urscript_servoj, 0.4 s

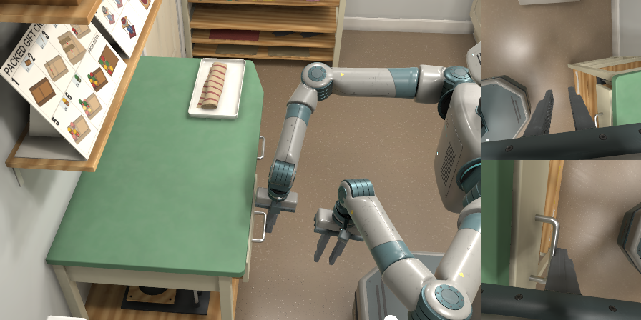R joints 89 8 -113 86 82 -66 -9, 636 31 712, 14 0 -99, -99 0 -14, 0. L joints 110 65 -99 135 91 -86 -20, 476 311 937, 21 1 -98, 98 -1 21, 30. Torso joints 601. Base. Camera 602 1268 2195, 7 -72 -69, -100 -8 -2
servoj([1.5601, 0.1364, -1.9658, 1.4963, 1.4371, -1.1451, -0.1492]) # right
rq_move(255) # right
servoj([1.9156, 1.1269, -1.7318, 2.3572, 1.5804, -1.5082, -0.3515]) # left
rq_move(195) # left
set_torso([0.601])
set_base([0.000, 0.000, 0.0000])

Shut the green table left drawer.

servoj([1.5568, 0.1327, -1.9599, 1.4686, 1.4420, -1.1441, -0.1729]) # right
set_base([0.000, 0.000, -0.0001])
